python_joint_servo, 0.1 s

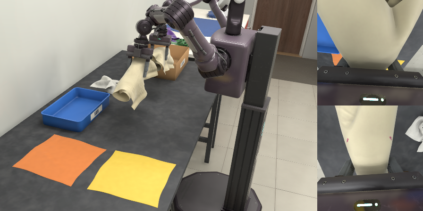R joints 139 17 -116 104 -70 42 71, 438 -48 222, 0 0 -100, 98 21 0, 64. L joints 158 35 -138 118 -84 38 65, 406 273 244, 0 26 -97, -99 -13 -3, 67. Torso joints 635. Base. Camera -274 1612 845, 35 -82 -45, -91 -41 6
right.servo_j([2.419, 0.305, -2.030, 1.814, -1.214, 0.730, 1.245])
right.gripper.move(0.064)
left.servo_j([2.758, 0.614, -2.413, 2.053, -1.468, 0.661, 1.128])
left.gripper.move(0.067)
torso.move(0.635)
base.move(0.000, 0.000, 0.000)

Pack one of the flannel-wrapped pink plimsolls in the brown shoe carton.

right.servo_j([2.421, 0.304, -2.030, 1.814, -1.216, 0.731, 1.245])
right.gripper.move(0.055)
left.servo_j([2.759, 0.613, -2.412, 2.052, -1.470, 0.662, 1.127])
left.gripper.move(0.057)
base.move(0.004, -0.008, -0.003)
